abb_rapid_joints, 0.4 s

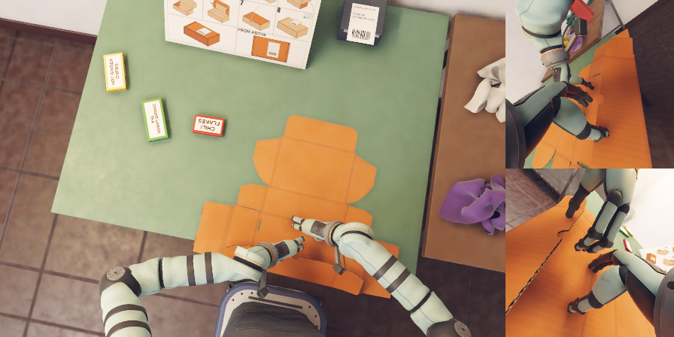R joints 38 28 -59 84 76 -53 -13, 418 -24 794, 1 1 -100, 27 96 1, 70, tips 13 -1 105, 18 80 105, 3 82 105. L joints 35 38 -66 111 44 -59 41, 352 29 833, 2 -3 -100, -59 81 -3, 54, tips 14 -7 105, 18 -74 106, 4 -73 105. Torso joints 328. Base. Camera 313 107 2160, 18 4 -98, 19 -98 0
T_ROB_R: MoveAbsJ [38.4,28.5,-58.6,83.9,75.6,-53.2,-13.0], vmax, fine, tool0;
T_ROB_R: g_MoveTo 69.8;
T_ROB_R: Set_thumb [13.1,-1.3,104.6];
T_ROB_R: Set_index [17.7,80.4,105.1];
T_ROB_R: Set_middle [3.2,81.8,105.3];
T_ROB_L: MoveAbsJ [34.5,37.8,-66.0,111.0,44.1,-59.3,41.1], vmax, fine, tool0;
T_ROB_L: g_MoveTo 54.1;
T_ROB_L: Set_thumb [13.9,-6.8,104.7];
T_ROB_L: Set_index [17.7,-73.8,105.5];
T_ROB_L: Set_middle [3.6,-73.2,105.2];
Set_torso [327.5];
Set_base [0.0,0.0,0.0];

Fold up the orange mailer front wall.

T_ROB_R: MoveAbsJ [38.4,27.7,-59.1,82.0,76.1,-53.1,-14.0], vmax, fine, tool0;
T_ROB_R: g_MoveTo 72.4;
T_ROB_R: Set_thumb [14.7,-3.0,104.6];
T_ROB_R: Set_index [17.6,80.2,104.9];
T_ROB_R: Set_middle [5.3,84.6,106.3];
T_ROB_L: MoveAbsJ [36.7,38.1,-67.6,107.8,46.9,-55.3,35.7], vmax, fine, tool0;
T_ROB_L: g_MoveTo 39.9;
T_ROB_L: Set_thumb [7.4,-10.0,104.7];
T_ROB_L: Set_index [17.7,-73.9,105.5];
T_ROB_L: Set_middle [3.6,-72.4,105.2];
Set_torso [326.6];
Set_base [0.1,-0.1,0.0];
